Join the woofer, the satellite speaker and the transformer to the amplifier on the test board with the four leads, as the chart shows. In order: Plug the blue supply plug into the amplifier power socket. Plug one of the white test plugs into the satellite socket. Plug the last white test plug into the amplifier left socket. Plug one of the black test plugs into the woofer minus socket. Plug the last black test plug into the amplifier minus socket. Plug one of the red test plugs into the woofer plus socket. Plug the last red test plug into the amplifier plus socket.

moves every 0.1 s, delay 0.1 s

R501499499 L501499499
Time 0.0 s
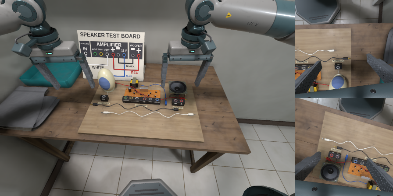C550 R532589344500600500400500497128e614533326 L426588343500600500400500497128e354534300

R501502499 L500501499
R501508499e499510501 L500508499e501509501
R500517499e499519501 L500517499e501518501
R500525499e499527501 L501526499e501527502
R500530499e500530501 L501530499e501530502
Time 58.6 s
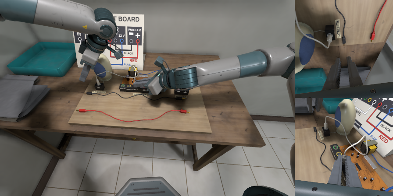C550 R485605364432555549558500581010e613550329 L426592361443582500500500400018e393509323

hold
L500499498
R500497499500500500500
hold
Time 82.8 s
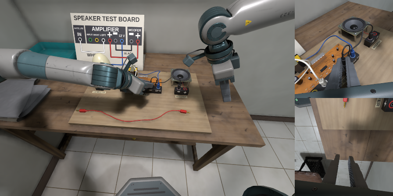C550 R572588327548587488525500597025e614496311 L503605363555564554570500429011e382550327

hold
L500507500499500501500
L499503499
L499500499500500500500
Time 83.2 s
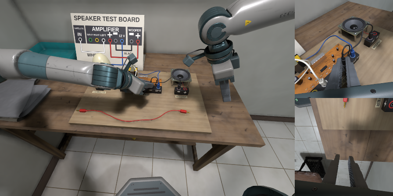C550 R572588327548587488525500597025e614497311 L503605363555564554570500428011e382550327

L499498498
hold
L499498498500499500500
hold
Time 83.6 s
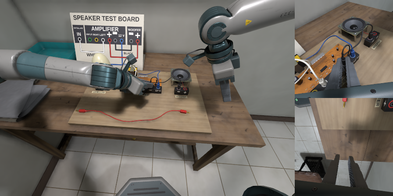C550 R572588326548587487525500597025e614496310 L503605362555564554570500429011e382550326

hold
hold
L499498498500500500510
L499498498500500500508
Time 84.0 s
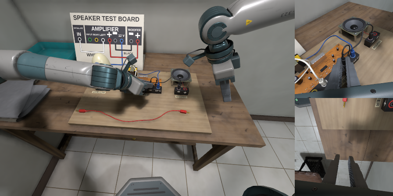C550 R572588326548587488525500597025e614496310 L503605362555564554570500429018e382550326

hold
hold
L499498499
L498496497
L494492494
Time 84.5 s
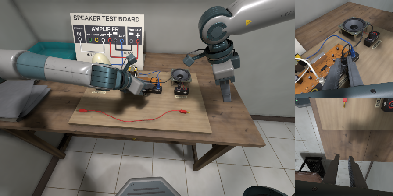C550 R572588326548587488525500597025e614496310 L502604362555564554570500429019e381550326

L491487490
R496501499 L486482486500501501500e488482491
R490504500 L482479482499502502500e483475487
R479510501 L477478478496503505506e482465484
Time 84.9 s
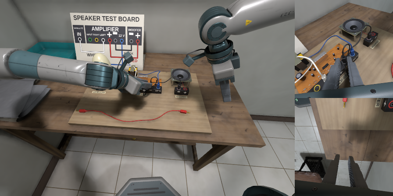C550 R571589326548587488524500597025e613497311 L498599358555564554570500428019e377545323

R466517502 L471479475492504508500e481458480
R453523503 L467479474490505511500e482450477
R445527504 L463481473487506514500
R442529504 L461483473486507516500
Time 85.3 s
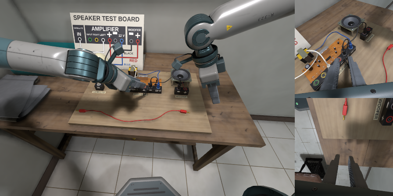C550 R557595328548587487525500597025e599498321 L487592350549575544566501425025e370529316

R444528503 L461485475485508516500
R452524502e449515524 L464488479486508516500
R464518502 L467491484487507515500
R478512501 L473494488490506513500
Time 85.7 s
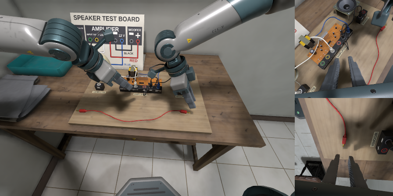C550 R540604330549586487525500597025e581503331 L475588343537589528559500419025e367518309

R490506500 L481496492492504510500
L488498495495503507500
hold
L498499498
